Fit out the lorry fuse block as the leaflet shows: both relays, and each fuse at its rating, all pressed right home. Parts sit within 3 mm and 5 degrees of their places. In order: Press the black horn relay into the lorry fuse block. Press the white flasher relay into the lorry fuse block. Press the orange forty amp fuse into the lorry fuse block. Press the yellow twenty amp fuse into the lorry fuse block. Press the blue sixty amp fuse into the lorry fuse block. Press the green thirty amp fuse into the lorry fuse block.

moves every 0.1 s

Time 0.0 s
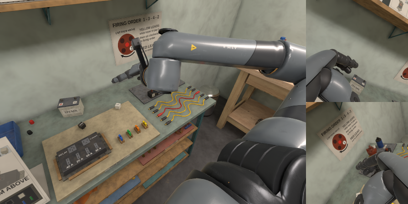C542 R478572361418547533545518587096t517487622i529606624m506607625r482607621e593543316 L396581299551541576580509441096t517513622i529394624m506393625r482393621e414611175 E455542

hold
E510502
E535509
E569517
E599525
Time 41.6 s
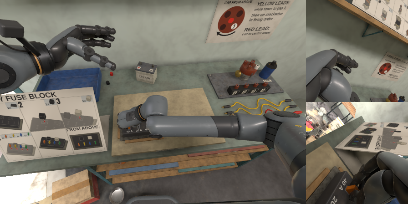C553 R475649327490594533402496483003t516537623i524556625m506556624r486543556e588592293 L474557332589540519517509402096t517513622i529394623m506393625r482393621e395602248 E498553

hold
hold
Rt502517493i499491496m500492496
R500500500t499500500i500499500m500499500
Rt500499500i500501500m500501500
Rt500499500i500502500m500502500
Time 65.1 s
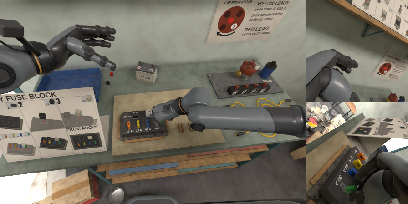C553 R509643331492594534401497485003t517536623i524555625m506555624r487542557e613571283 L474557332589541519517509402096t517513622i529394623m506393625r482393621e395601248 E498553

R487503500t504530486i499482492m500486492r500501499
R496501499500499501500t503523491i499486494m500489495
hold
Rm500489494
hold
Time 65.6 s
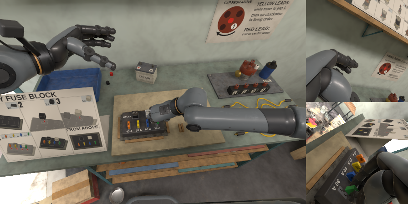C553 R507644331491594534401496485003t516536623i524555625m506555624r486543556e611573284 L474557332589541519517509402096t517513622i529394623m506393625r482393621e394602248 E498553

R499500499502500500500
R498501499503500501500
R499502499
R500503499
R500504499
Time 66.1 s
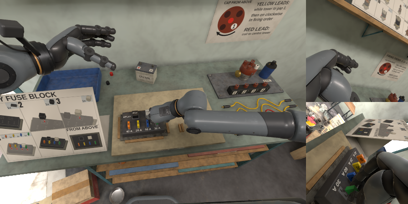C553 R506645331490593537401495485003t516535623i524555625m506555624r486543556e611575283 L474557332589540519517509402096t517513622i529394623m506393625r482393621e394602248 E498553

R500505500
R500505500
R500504500
R501503500
Rt504526489i499486494m500489494
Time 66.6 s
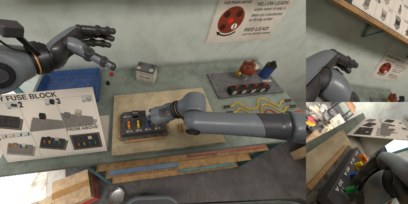C553 R506647331490593537401495485003t516535623i524555625m506555624r486543556e611576283 L474557332589540519517509402096t517513622i529394623m506393625r482393621e395602248 E498553

Rt505529487i499484493m500487493
Rt505532485i499482492m500485492
R501502500t506533483i498481491
R501508500
R500514500t506533484
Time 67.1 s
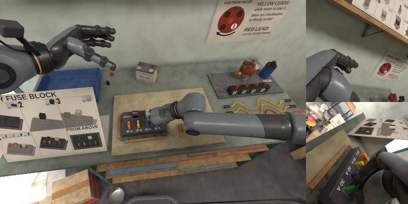C553 R506648331490592537401495485002t516536623i524555625m506555624r486543556e611577283 L474557332589540519517509402096t517513622i529394623m506393625r482393621e395602248 E498553

R500516500
R501517500499500499500
R501514500
R502513500
R502507500
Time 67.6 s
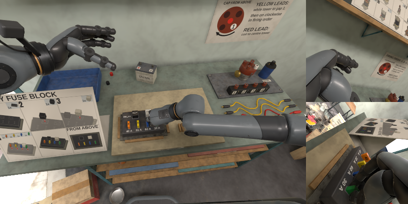C553 R506649332489592538401495484002t516536623i524555625m506555624r486543556e610578283 L474557332589540520517509402096t517513622i529394623m506393625r482393621e394602249 E498553

R501502500
R501499500
R501497500
R501497500t505532484m500484491
hold
hold
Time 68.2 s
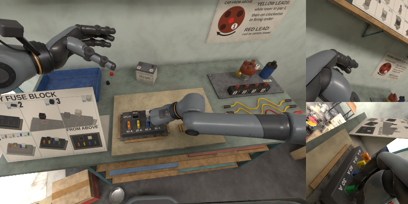C553 R506649331490593536401496485003t516536623i524555625m506555624r486543556e611577283 L474557332589540519517509402096t517513622i529394623m506393625r482393621e395601248 E498553

R501498500t502517494i499490496m500492496
R501499500t501500500i500499500m500499500
Rt500499500i500501500m500501500
R500500499t500499500i500501500m500501500
Rt500499499i500502499m500502499
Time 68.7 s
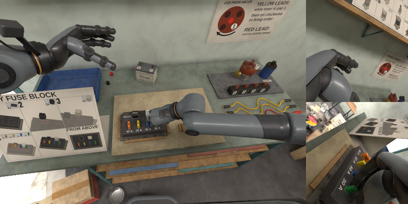C553 R506649331490593536401496484008t517534623i524558625m506557625r486543556e611577283 L474557332589540519517509402096t517513622i529394623m506393625r482393621e395601248 E498553

R500498500t500498499i500502499m500502499
R500488500t500493500i501509500m500508500r500499504
R501476500t500495501i501507500m500507500r500499505
R503466499r500499505
R508462499t500498501i500502500m500503500r500499505
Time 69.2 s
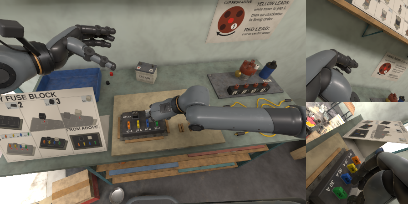C553 R507637331490593537401496484021t517528623i525565625m506565624r487541561e613572283 L474557332589540519517509402096t517513622i529394623m506393625r482393621e395602248 E498553

R521465500t500493500i501507500m500508500r500499505
R535471501t500488500i501512500m500512500r500499504
R545478501t500484500i502516500m500516500
R550482501t500483500i502517500m500517500r500500501
R552485502t500487500i501512500m500512500
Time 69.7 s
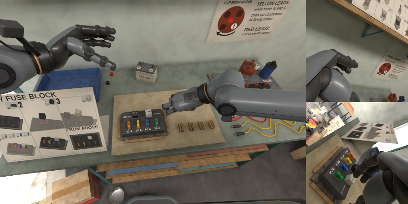C553 R529624331490592537401495484061t517509624i527586625m506586625r487540566e623550272 L474557332589540519517509402096t517513622i529394623m506393625r482393621e394602248 E498553

R551485502m500507500
R549485502
R547487501i500501500
R537489501
R526492501
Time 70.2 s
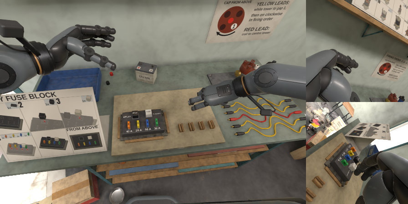C553 R552616332490592537401495484070t516504624i527590625m506590625r487540566e626535256 L474557332589540519517509402096t517513622i529394623m506393625r482393621e394602248 E498553

R514497501
hold
hold
hold
hold
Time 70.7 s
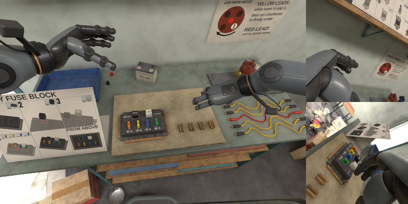C553 R554616332490593536401495484070t516504624i527590625m506590625r487540566e626534255 L474557332589540519517509402096t517513622i529394623m506393625r482393621e395602248 E498553

hold
hold
hold
hold
hold
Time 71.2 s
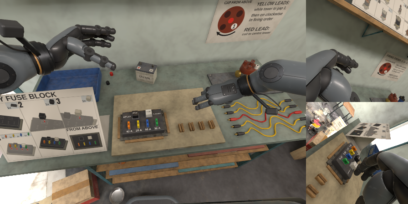C553 R554616332490593536401495484070t516504624i527590625m506590625r487540566e626534255 L474557332589540519517509402096t517513622i529394623m506393625r482393621e395602248 E498553

hold
hold
hold
hold
hold
hold
hold
hold
hold
hold
R500499500
done
